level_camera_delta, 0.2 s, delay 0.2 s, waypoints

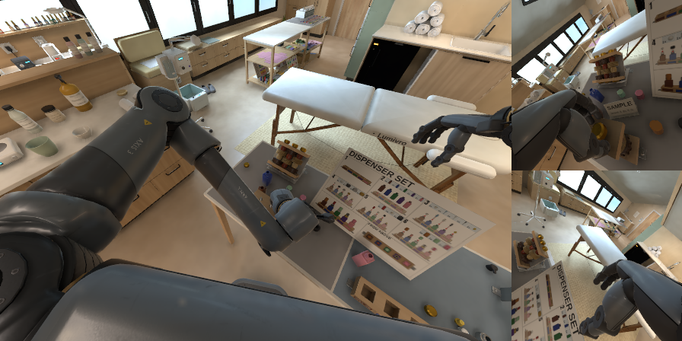R 468 332 324, 0 100 0, 9 0 100, 68, tips 17 4 124, 27 89 125, 6 89 125, -16 89 121. L 93 553 249, 1 100 0, 15 0 -99, 41, tips 17 -18 124, 26 -75 124, 6 -76 125, -13 -40 66. Base. Camera 1580, 0 79 61, 100 0 0

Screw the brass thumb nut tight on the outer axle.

R500501500500500500499t500500500i500501500m500500500r500500500 L500500502500501500483t500489500i499510500m500510500r500500500 B500500500
